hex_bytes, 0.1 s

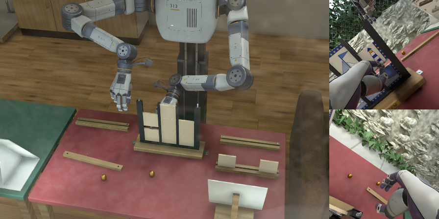R -202 1139 1404, 1 100 -2, -27 -1 -96, 38, tips 15 20 125, 24 73 125, 6 74 125, -10 40 66, -21 39 60. L -70 1334 1487, -21 87 -46, 35 50 79, 0, tips 33 -78 95, 28 -111 121, 5 -40 64, -10 -38 59, -22 -37 55. Base. Camera 1419, -2 64 77, 100 4 0

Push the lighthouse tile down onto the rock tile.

75E8718E680880B8229B880080080080080080080080080080080080080080080080681B80A800800800FFF800800800800800800800800800800800800800800800800800800
